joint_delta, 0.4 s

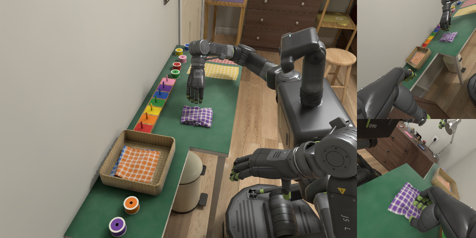R joints 89 65 -55 108 117 -86 -44, 443 -241 885, 0 0 -100, 2 100 0, 28, tips 15 25 124, 21 68 126, 4 68 125, -12 68 122, -28 71 109. L joints 126 84 -43 118 123 -110 20, 286 335 1083, 0 0 -100, -86 52 0, 96, tips 15 12 123, 21 -106 124, 4 -106 125, -13 -107 122, -28 -104 102. Torso joints 132. Base. Camera 446 702 1598, 7 -74 -67, -100 -9 -1

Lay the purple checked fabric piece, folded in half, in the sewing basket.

R496495496504491509507499t499499500i500500500m500499500r500500500l500499500 B500500500
